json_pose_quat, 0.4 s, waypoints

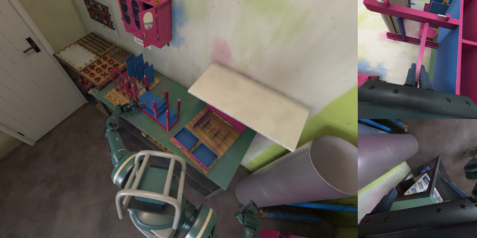R 305 -420 89, 42 0 -91, -85 34 -39, 110. L 523 552 141, 79 -62 4, 5 -1 -100, 10. Base. Camera 10 -93 1234, 43 27 -86, 58 -82 3
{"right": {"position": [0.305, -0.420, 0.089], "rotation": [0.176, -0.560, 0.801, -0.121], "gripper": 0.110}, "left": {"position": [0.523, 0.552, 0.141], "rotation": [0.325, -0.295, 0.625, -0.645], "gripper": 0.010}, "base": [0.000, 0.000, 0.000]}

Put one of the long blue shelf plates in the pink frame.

{"left": {"rotation": [0.326, -0.294, 0.626, -0.644], "gripper": 0.024}}
